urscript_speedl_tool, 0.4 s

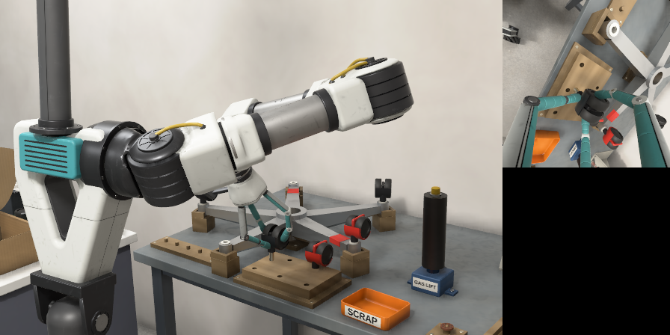R 23 608 1521, 31 87 37, 57 -49 67, 32, tips 0 -17 197, 22 11 199, -23 11 199. Base. Camera 727, -1 28 96, 100 4 0

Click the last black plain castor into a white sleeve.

speedl(in_tool([0.202, 0.018, -0.036, -0.01, 0.01, -0.03]), a=5)
rq_move(230)
set_thumb([0.000, 0.000, 0.000])
set_index([-0.002, 0.002, -0.001])
set_middle([0.003, 0.003, 0.000])
set_base([0.000, 0.000, 0.000])
